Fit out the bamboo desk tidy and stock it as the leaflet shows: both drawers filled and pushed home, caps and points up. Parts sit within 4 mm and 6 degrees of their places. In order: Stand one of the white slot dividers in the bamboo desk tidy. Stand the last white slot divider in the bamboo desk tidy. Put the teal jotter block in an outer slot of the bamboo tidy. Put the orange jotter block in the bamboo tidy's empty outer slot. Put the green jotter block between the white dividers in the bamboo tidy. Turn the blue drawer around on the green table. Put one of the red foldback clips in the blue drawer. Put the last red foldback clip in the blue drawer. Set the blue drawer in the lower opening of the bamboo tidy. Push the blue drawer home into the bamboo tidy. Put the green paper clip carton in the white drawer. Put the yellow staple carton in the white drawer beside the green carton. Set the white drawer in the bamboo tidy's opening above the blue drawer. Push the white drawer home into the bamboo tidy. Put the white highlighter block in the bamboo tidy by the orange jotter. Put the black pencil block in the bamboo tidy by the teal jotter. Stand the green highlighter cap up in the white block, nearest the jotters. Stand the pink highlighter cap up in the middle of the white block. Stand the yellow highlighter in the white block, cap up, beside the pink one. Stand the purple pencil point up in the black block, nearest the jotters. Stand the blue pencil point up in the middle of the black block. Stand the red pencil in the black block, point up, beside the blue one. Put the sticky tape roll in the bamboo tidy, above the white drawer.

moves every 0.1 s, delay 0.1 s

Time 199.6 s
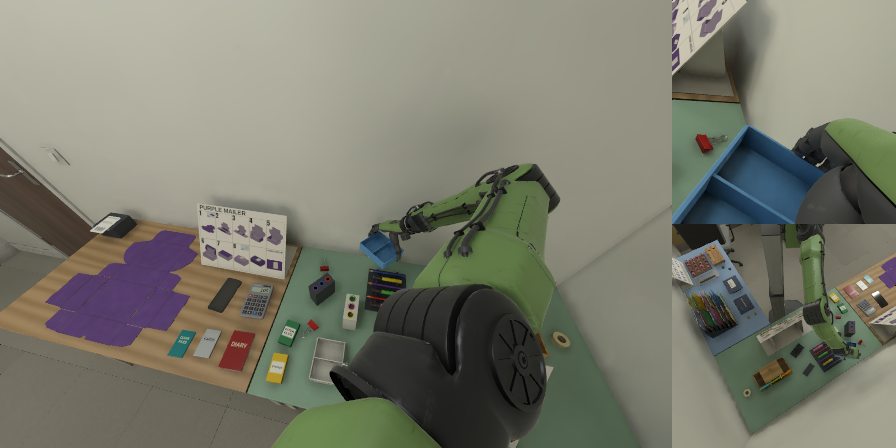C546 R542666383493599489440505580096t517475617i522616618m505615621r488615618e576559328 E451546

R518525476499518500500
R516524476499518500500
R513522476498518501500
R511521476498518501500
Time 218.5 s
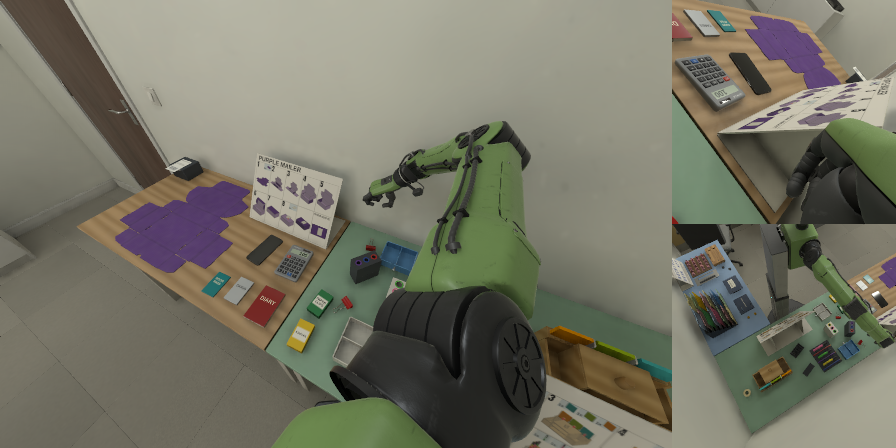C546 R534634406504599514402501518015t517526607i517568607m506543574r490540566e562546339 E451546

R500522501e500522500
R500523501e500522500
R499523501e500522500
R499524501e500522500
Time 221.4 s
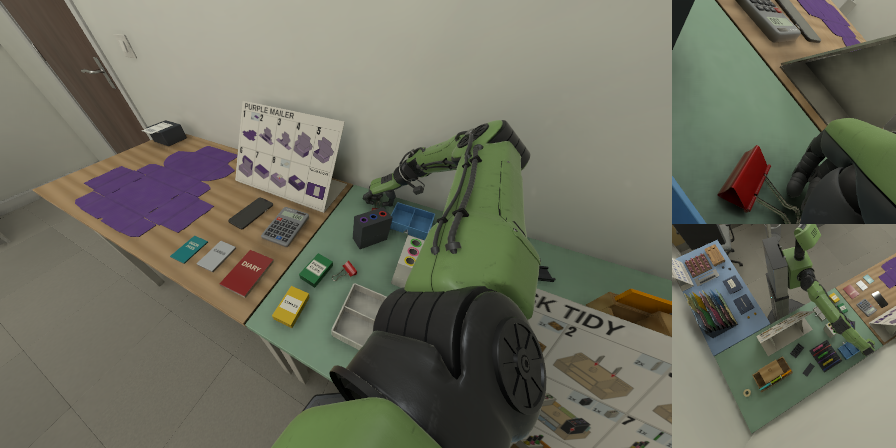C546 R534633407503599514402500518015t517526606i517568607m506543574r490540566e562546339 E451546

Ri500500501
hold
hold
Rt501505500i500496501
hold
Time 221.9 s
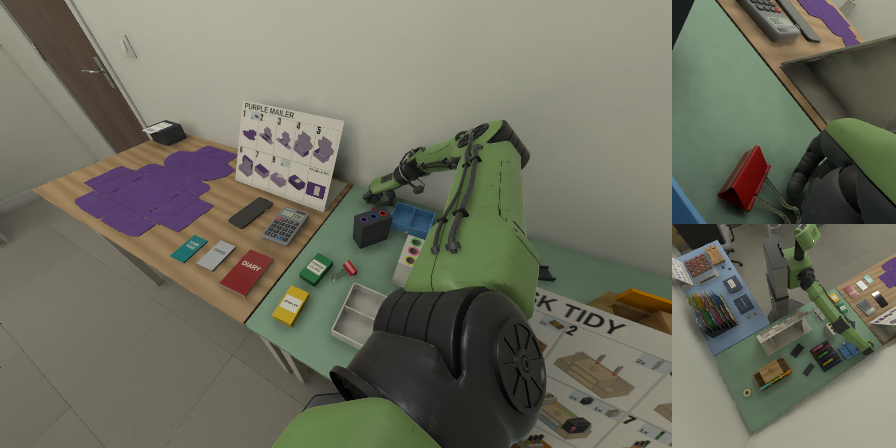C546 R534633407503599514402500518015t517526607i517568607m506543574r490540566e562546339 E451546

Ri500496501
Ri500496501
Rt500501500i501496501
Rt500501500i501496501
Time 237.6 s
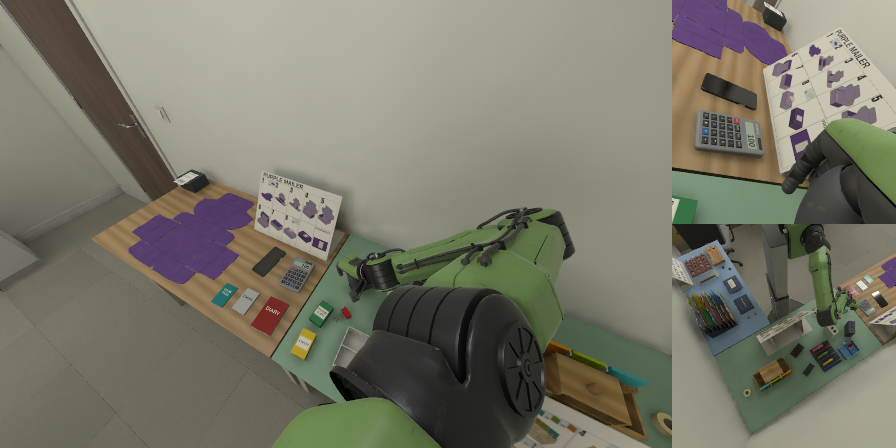C546 R505657340499600503445497584036t515512624i515582626m506543574r490540566e584573316 E451546

Re499494503
R502500498
hold
R500500500
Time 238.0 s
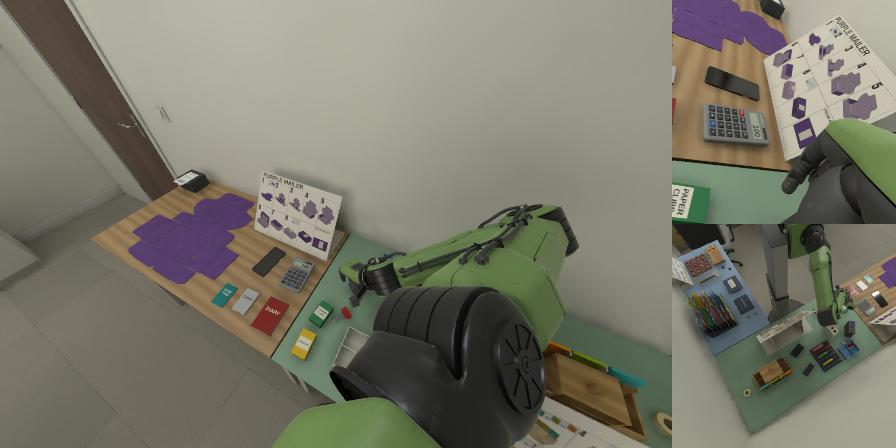C546 R507657337500600500448500585036t515512624i515582626m506543574r490540566e584571316 E451546

R500500500500500500500
R500501500e499500502
R500505500e499504502
R500512500e499512501
R500519500e501520498
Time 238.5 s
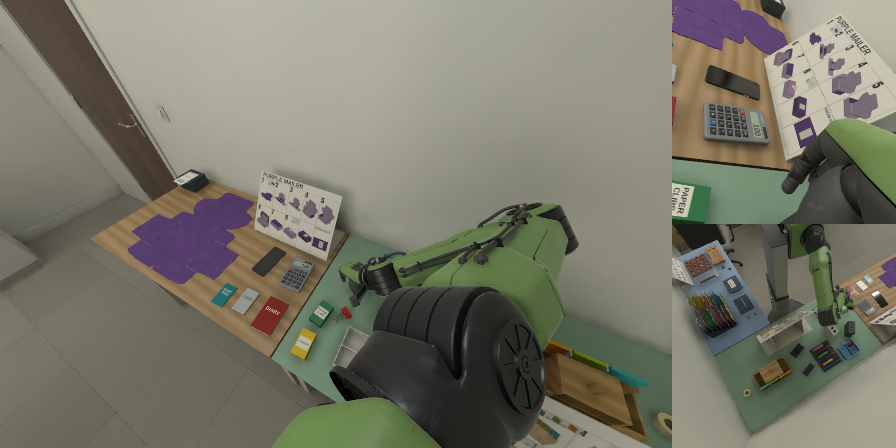C546 R507657337500600500448500585036t515512624i515582626m506543574r490540566e584571317 E451546

R499524500e503528493
R499526500e504532490
R499525500e503528493
R499523500e501525497
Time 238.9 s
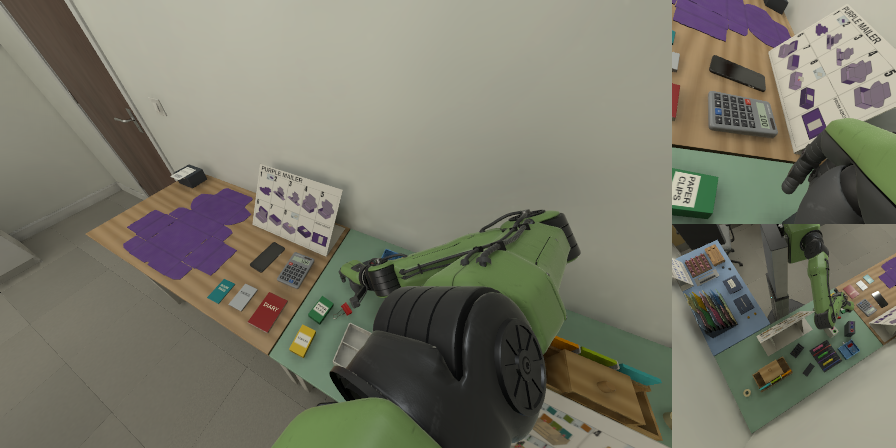C546 R507658337499600500448499585036t515512624i515582626m506543574r490540566e585574314 E451546

R499522500e500521501
R499522500e500521501
R499522500e500522500
R500523500e501524498
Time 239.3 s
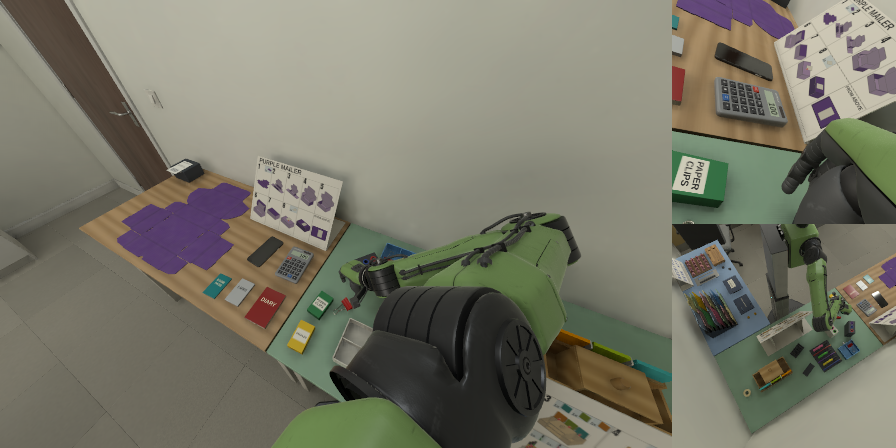C546 R507658337499600500448499585036t515512624i515582626m506543574r490540566e586574314 E451546

R500523500e501523499
R499522500e500520501
R499519500e498515506
R499515500e495508513
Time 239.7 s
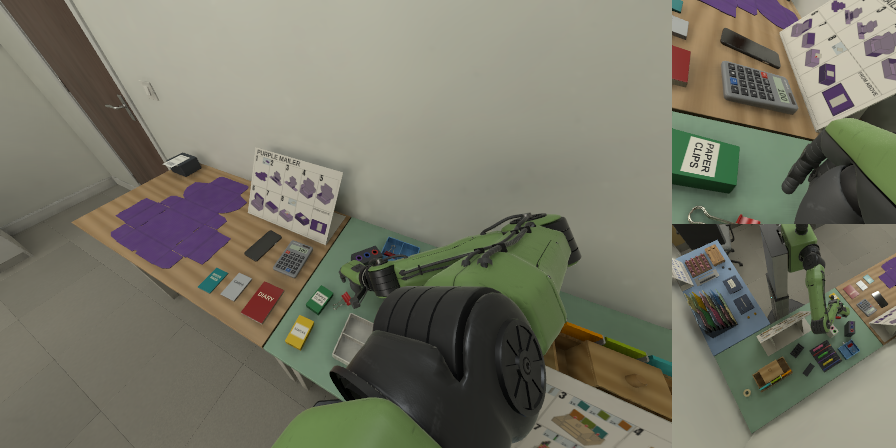C546 R507658337499600500448499585036t515512624i515582626m506543574r490540566e586574314 E451546

R499508500e496503509
Re499501503
hold
hold
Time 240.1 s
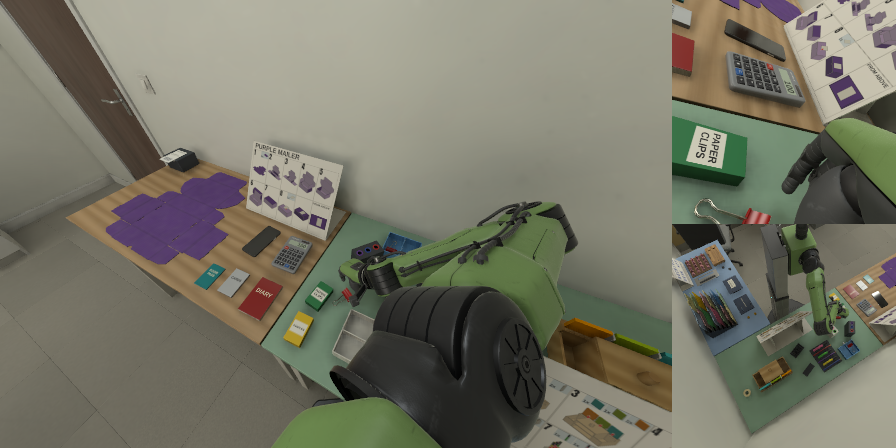C546 R507657337500600500448500585036t515512624i515582626m506543574r490540566e584571317 E451546

hold
R500501500
R500502500e500502500
R500508500e500508501
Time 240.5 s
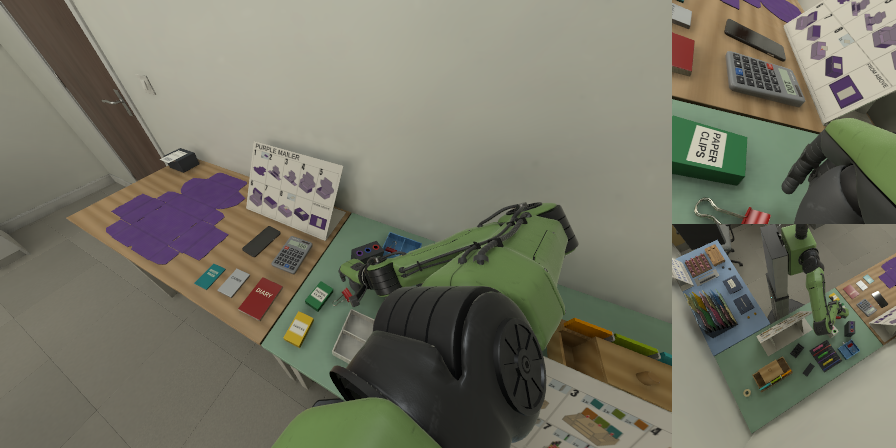C546 R507657337500600500448500585036t515512624i515582626m506543574r490540566e584571317 E451546

R500516500e500516500
R500521500e501523497
R499521500e501522498
R499516500e498515504
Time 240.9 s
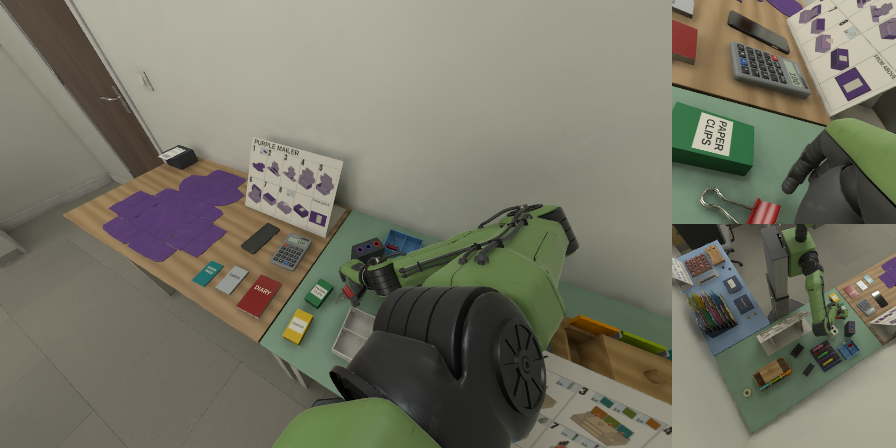C546 R507658337500600500448500585036t515512624i515582626m506543574r490540566e585572316 E451546

Re498506504
R500501499
hold
R501501500
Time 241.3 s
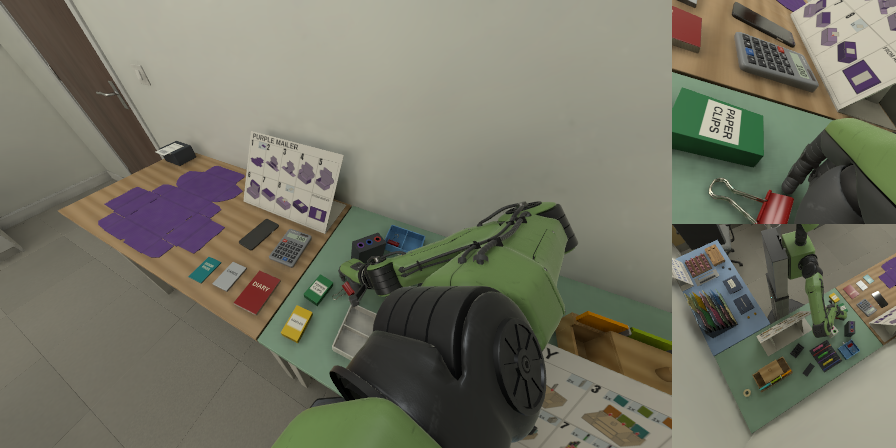C546 R507657337500600500448500585036t515512624i515582626m506543574r490540566e584571317 E451546

hold
Rt500504500i500497500
Rt500506500i500495500
hold
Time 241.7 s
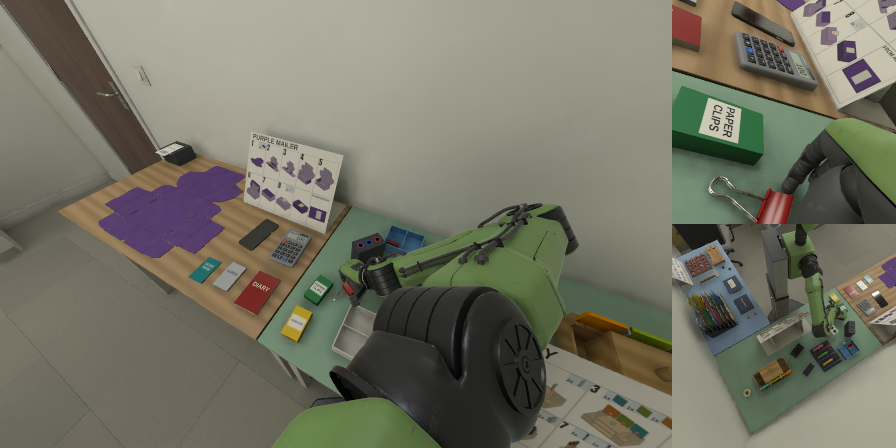C546 R507657337500600500448500585035t515512624i515581626m506543574r490540566e584571317 E451546

Rt500504500i500495500
Rt500504500i500495500
Ri500495500
Rt500504500i500494500
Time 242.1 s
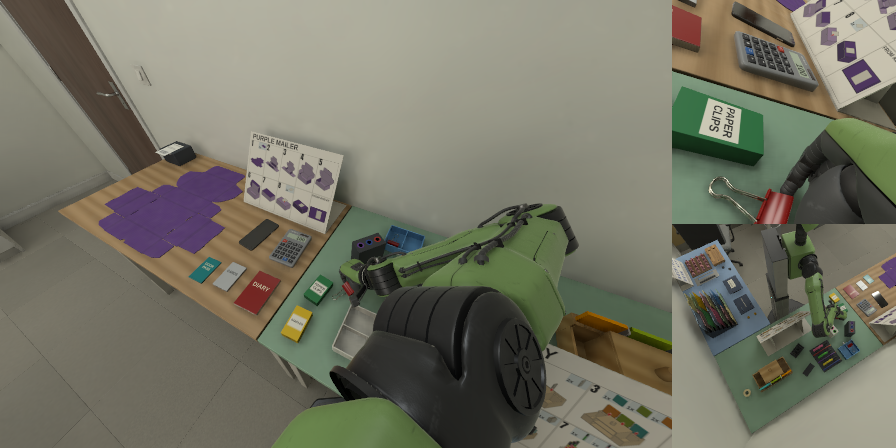C546 R507657337500600500448500585026t515518624i515576626m506543574r490540566e584571317 E451546

Rt500504500i500494500
Rt500504500i500494500
Rt500502499i500495499
Rt500512497i501486496m500500498r500500498
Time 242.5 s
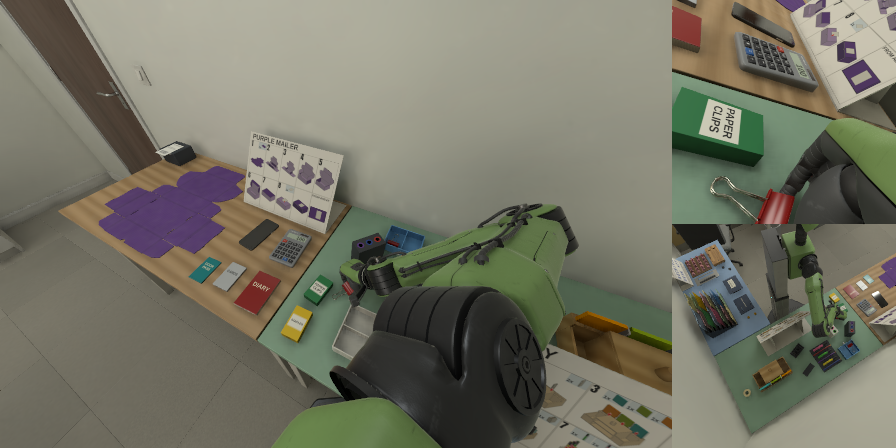C546 R507657337500600500448500585021t515521625i515572626m507543574r490540566e584571317 E451546

Rt501522494i503477493m500500497r500500497
Rt502526493i504475492m500500497
Rm500500497r500500497
Rt502526493m500500497r500500497
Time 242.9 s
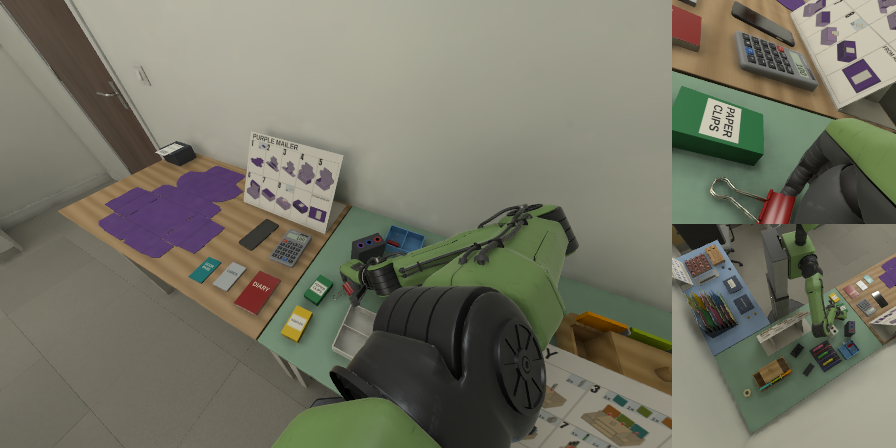C546 R507657337500600500448500585019t515523624i515569625m507543572r490540564e584571317 E451546

Rm500500497
Rm500500497r500501497
hold
R500497500t503525492m500500497r500501497e499496501
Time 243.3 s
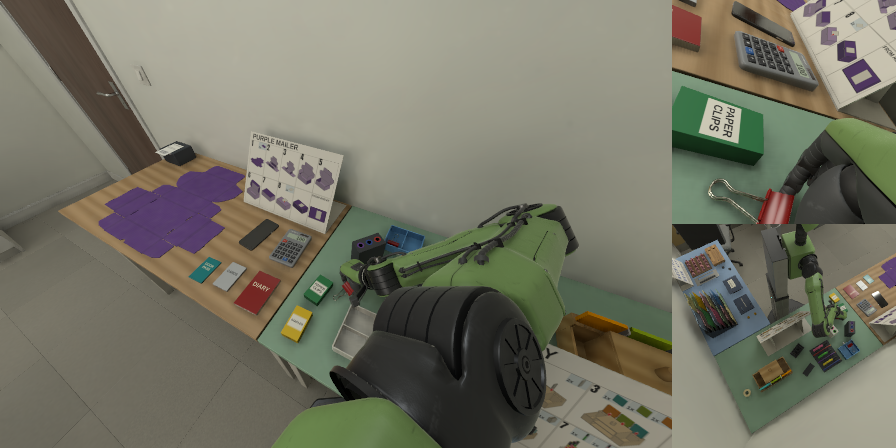C546 R507657337500600500448500585018t515523624i516569625m507544568r490540561e584571317 E451546

R500492500e499491501
R500485499m500500497r500501498e500486500
R500480499e500480501
R500475500e496472507
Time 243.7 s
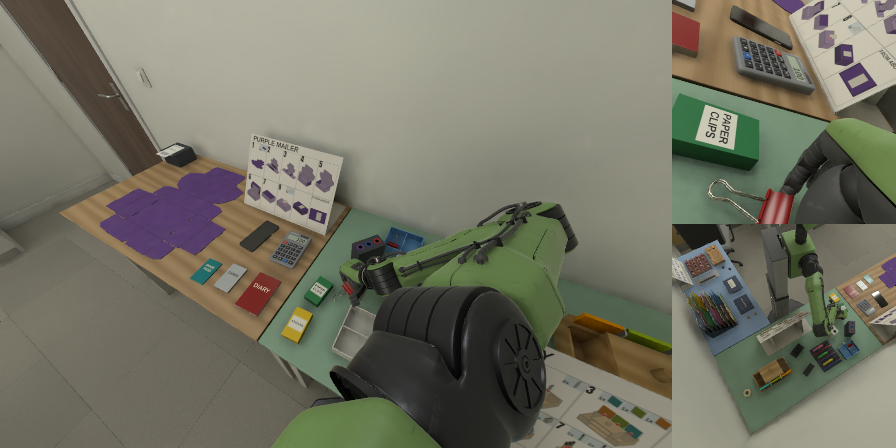C546 R507657337500600500448500585017t515524624i516569625m507544565r490542557e584571317 E451546

R500473500t504524493m500501499r500501499e494468511
R501474500e496471507
R501476500e498475503
R501477499e500478500
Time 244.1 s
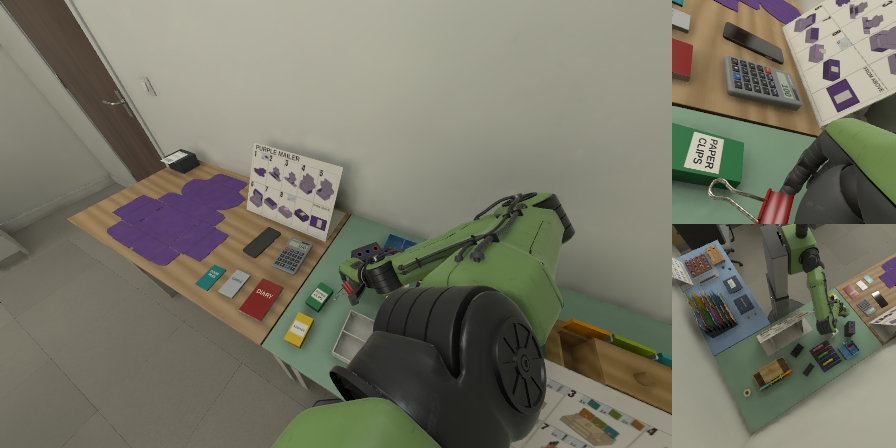C546 R507656337501600500448501586018t516523624i516569625m507544563r490543556e583568320 E451546

R501477499e500478501
R501478500e500479500
R501478500e500478500
R501477500e500478500
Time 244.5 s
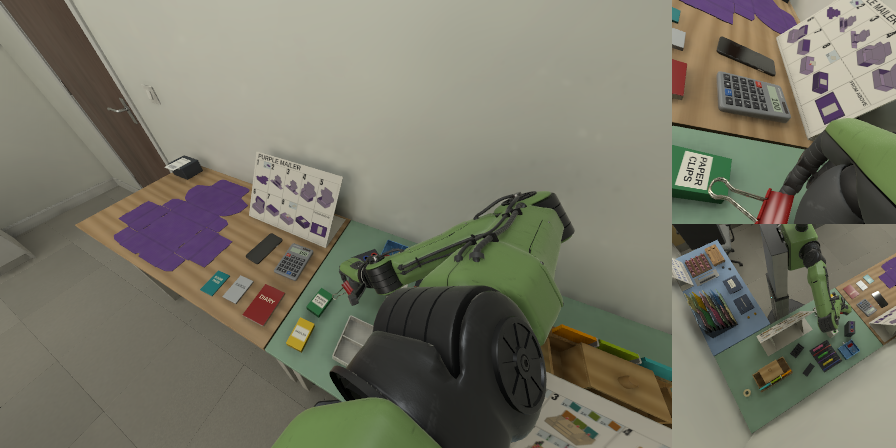C546 R507656337501600499448501586018t516523624i516569625m507545563r490543556e582568320 E451546

R501476500e499477501
R501477500e500478500
R501478500e501479499
R501480500e503484495
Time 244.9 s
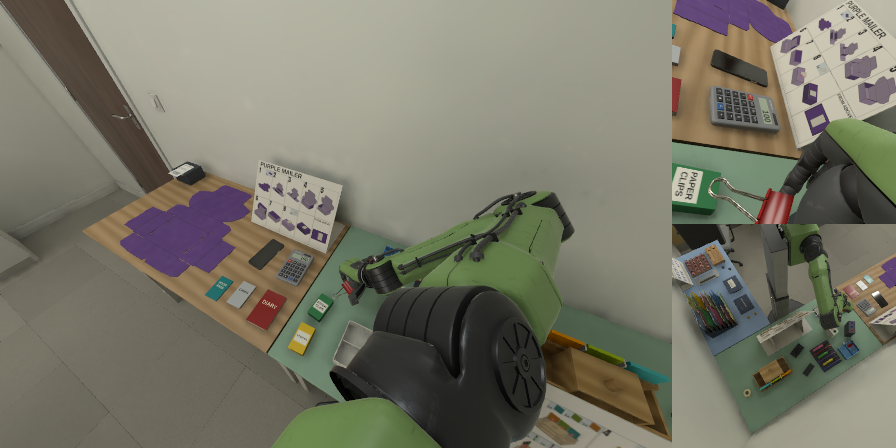C546 R507655337501600500448501586018t516523624i516569625m507545563r490543556e582567320 E451546

R501485499e507492488
R501491499e505497491
Re501499497
hold
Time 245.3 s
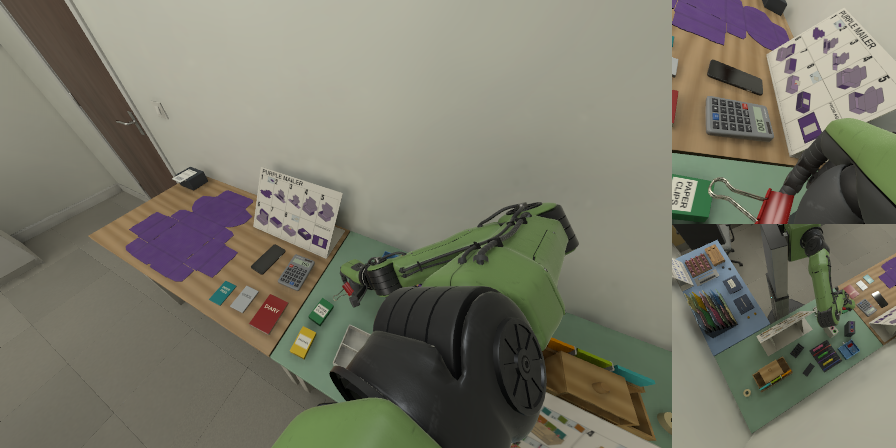C546 R507657337500600500448500585018t516523624i516569625m507545563r490543556e584571317 E451546

hold
hold
hold
R502500505501506501500
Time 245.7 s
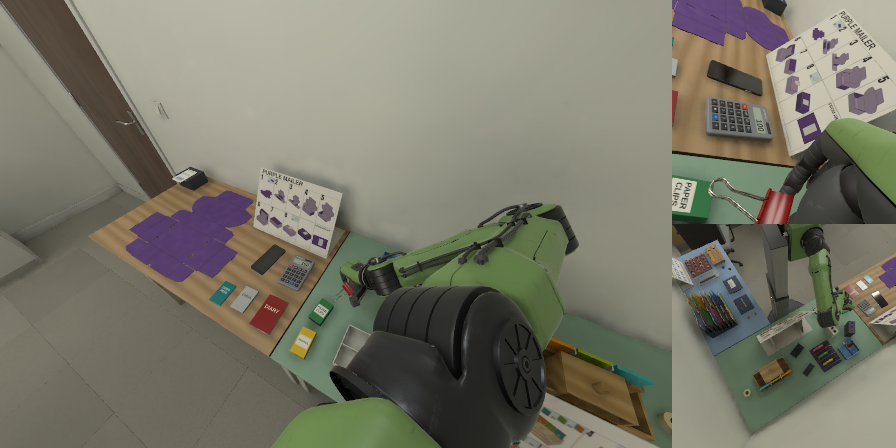C546 R507657337500600500448500585018t516523624i516569625m507545563r490543556e584571317 E451546

R504501512503513501500
R507502518504521502500
R509505521504527502500
R508507524503530502500
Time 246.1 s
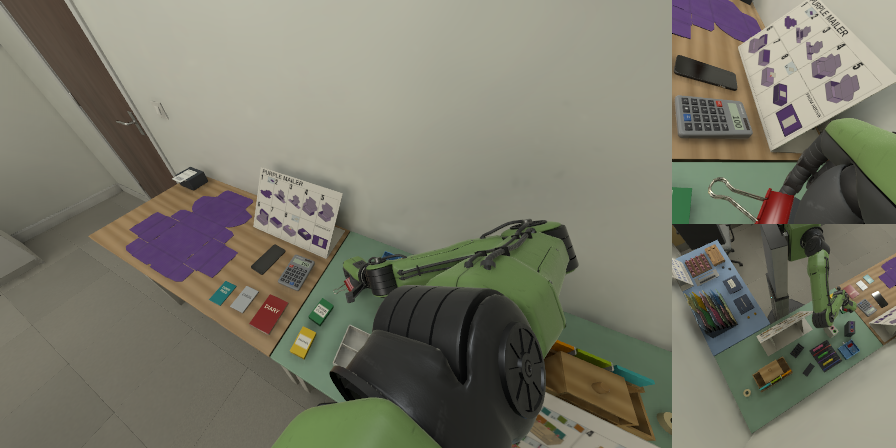C546 R509658342498600503465496594018t516523624i516569625m507545563r490543556e586579311 E451546

R505508526502530501500t504525493
R502508531501530501500
R501508536501530501500
R500507540500530501500
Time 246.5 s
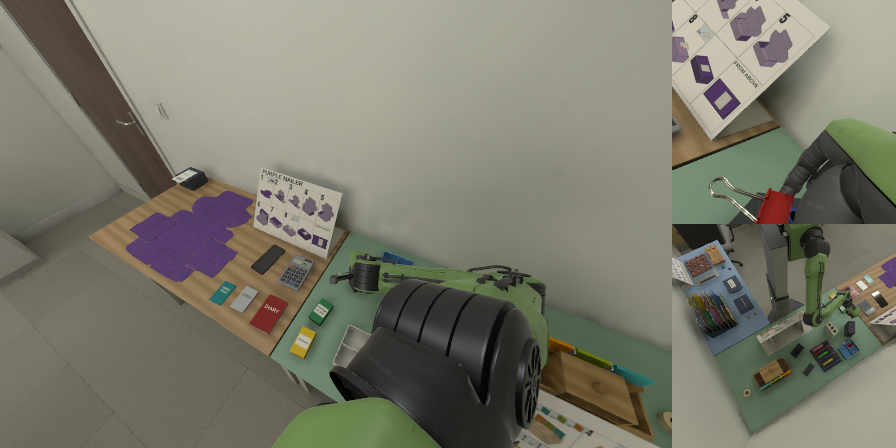C546 R511661351498600507504493600018t517523624i516569625m507545563r490543556e579601299 E451546

R500507543499530501500
R503507544499530501500
R506506543499530502500
R511506540499530502500
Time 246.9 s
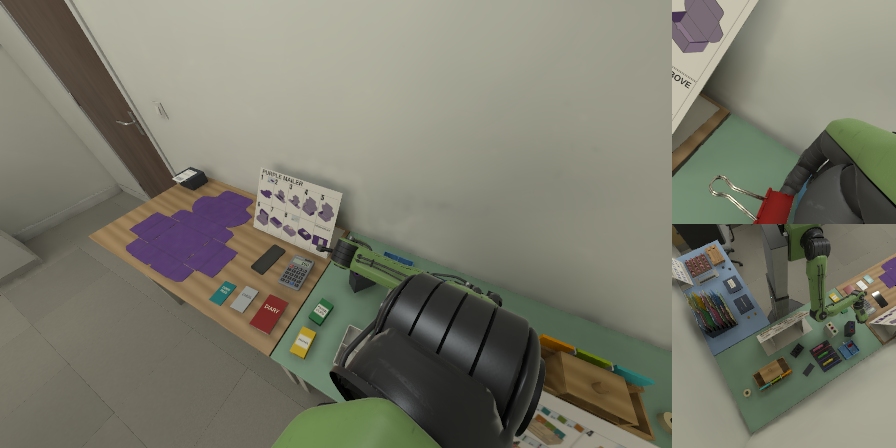C546 R511666370499600506553496585018t518524624i516569625m507545563r490543556e560615303 E451546

R515508536499530501500
R519510531500530501500
R520511525500530501500
R521513518501530501500
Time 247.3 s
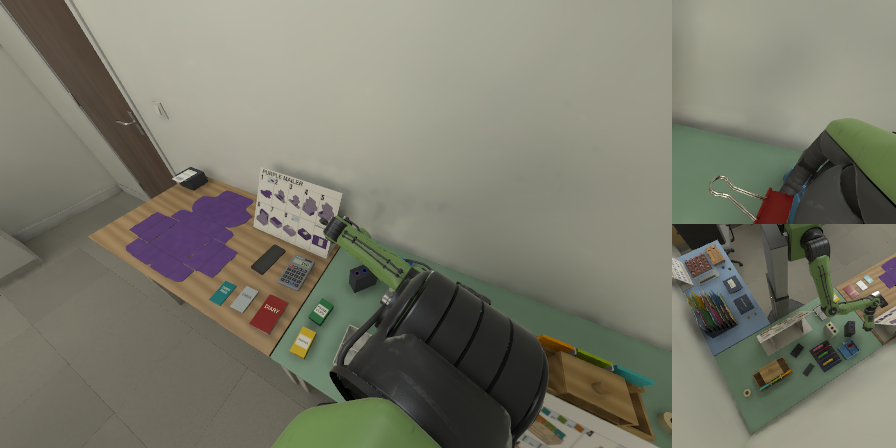C546 R517670386499600504585499553018t518524624i516569625m507545563r490543556e543616313 E451546

R521516512501530501500
R519518505501530500500
R517518499501529500500
R512515496501522499500
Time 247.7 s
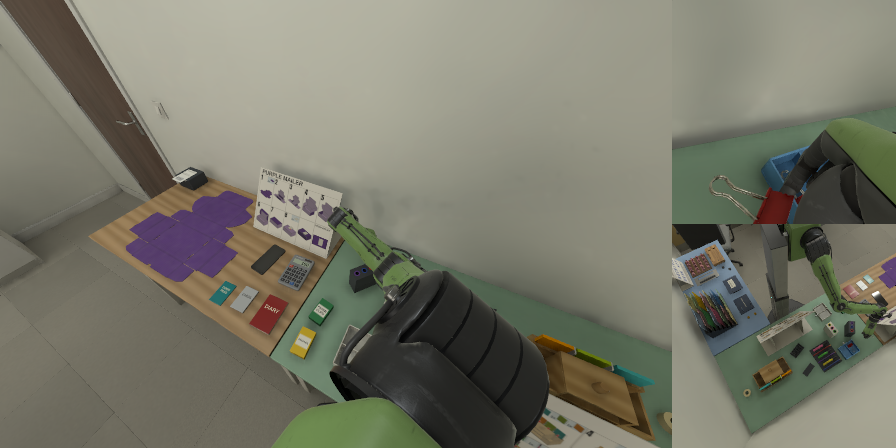C546 R525678392499600505600500509018t518524624i516569625m507545563r490543556e531613321 E451546

R507510495500515499500
R503504496
Rt501525493
R501499499500500500500
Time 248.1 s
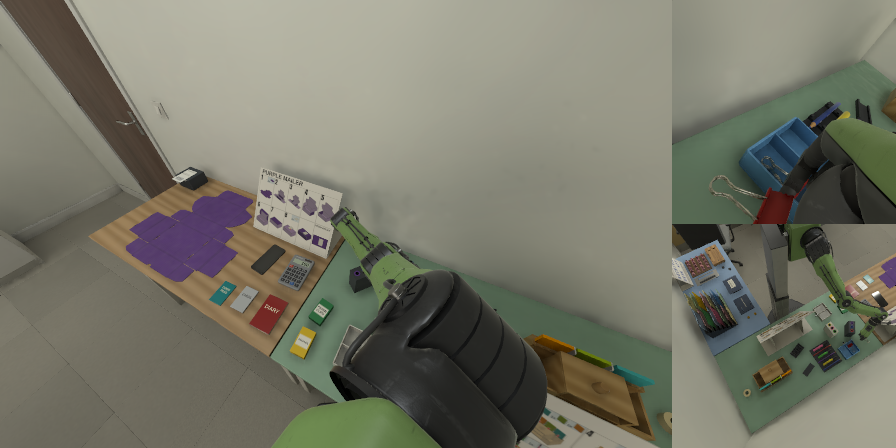C546 R528682390501600505599500485018t518524624i516569625m507545563r490543556e524610325 E451546

hold
R500500501
R503500505
R505500508501500501500
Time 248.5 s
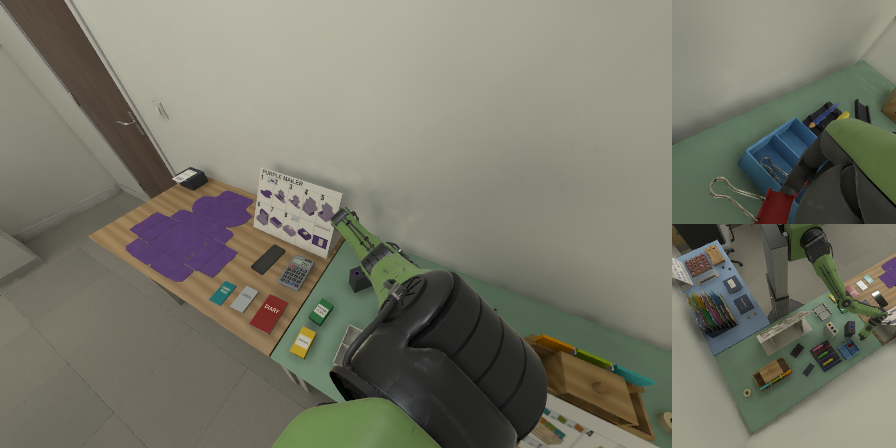C546 R529682390501600505599500485018t516523624i516569625m507545563r490543556e524610325 E451546

R504500506
hold
R500499500
hold
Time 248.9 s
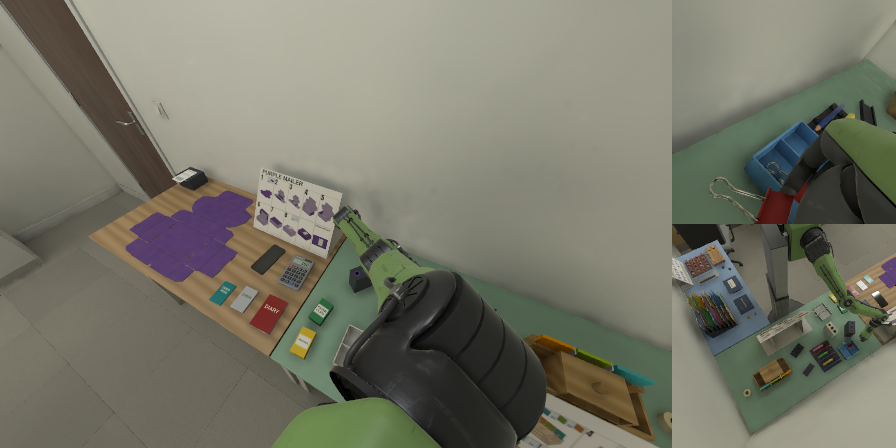C546 R530683393500600506599501485018t516523624i516569625m507545563r490543556e524608327 E451546

hold
R500505500e500506500
R500513500e500514500
R500520500e499519500
R499524500e498520500
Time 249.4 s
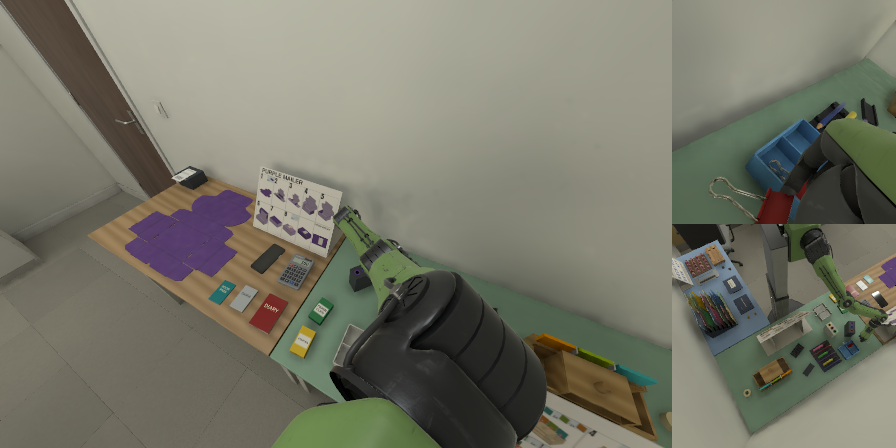C546 R530682393500600506599501485018t516523624i516569625m507545563r490543556e524609327 E451546

R499526500e498521501
R500524500e499521500
R500518500e501522500
R500509501e502516500
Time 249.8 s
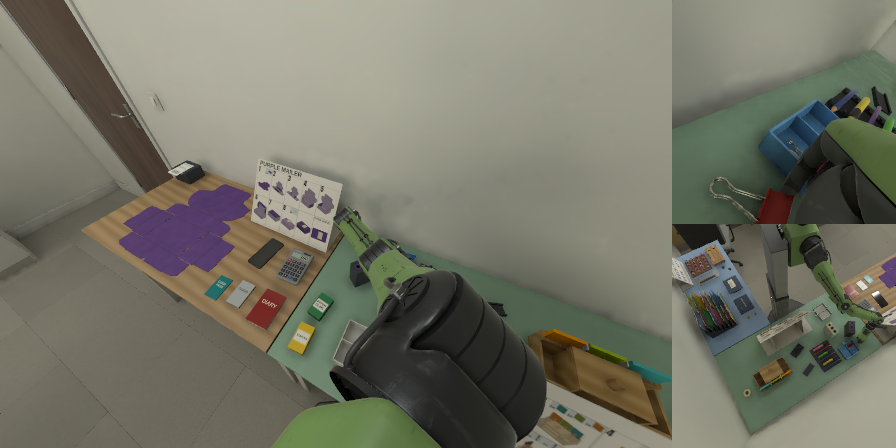C546 R530684392500600506599501485018t516523624i516569625m507545563r490543556e523608327 E451546

R500502500
hold
hold
hold
